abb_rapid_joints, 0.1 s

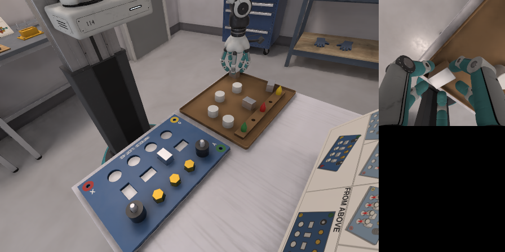R joints -45 57 92 0 30 148, 454 397 49, 0 0 -100, -21 -98 0, 50, tips 0 -33 147, 31 -10 146, 19 27 147, -19 27 147, -31 -10 146. Torso joints 807. Camera 874 -326 513, -51 48 -71, 74 67 -8
MoveAbsJ [-45.2,57.4,92.2,-0.1,30.1,147.6], vmax, fine, tool0;
g_MoveTo 50.5;
Set_thumb [0.0,-33.3,146.8];
Set_index [31.3,-10.1,146.4];
Set_middle [19.3,27.0,146.6];
Set_ring [-19.4,26.9,146.7];
Set_little [-31.3,-10.2,146.4];
Set_torso [807.1];

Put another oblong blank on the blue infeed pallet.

MoveAbsJ [-45.2,59.4,91.2,-0.1,29.1,147.6], vmax, fine, tool0;
g_MoveTo 50.4;
Set_index [31.2,-10.1,146.5];
Set_middle [19.2,27.0,146.7];
Set_ring [-19.4,26.8,146.7];
Set_little [-31.2,-10.1,146.5];
